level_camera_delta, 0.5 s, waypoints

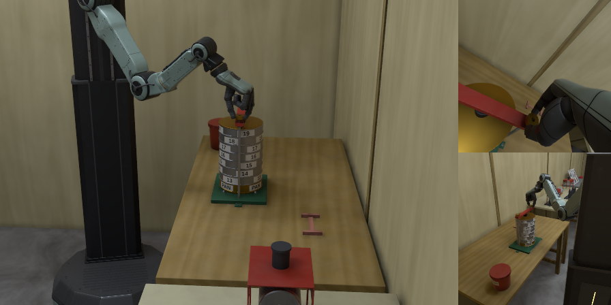R 40 646 2113, 0 100 0, 97 0 -24, 13, tips 20 33 149, 21 77 150, 8 54 75, -14 51 68. Base. Camera 985, 0 35 94, 100 0 0

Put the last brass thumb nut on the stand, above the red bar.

R500501500500500500510t500493500i499508500m500499503r500499504 B500500500
